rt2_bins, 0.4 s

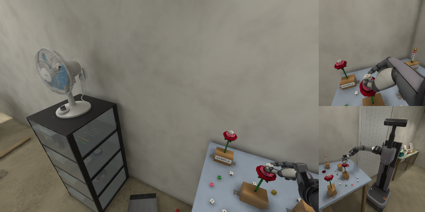R 507 -287 982, 63 52 -58, 64 -77 0, 8, tips 13 25 104, 13 53 105, 6 38 53, -8 36 47. Base. Camera 139 15 1387, 85 16 -50, 19 -98 0

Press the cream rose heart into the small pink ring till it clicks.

0 128 128 121 128 128 128 255 128 128 128 128 128 128 128 128 128 128 128 128 128 128 128
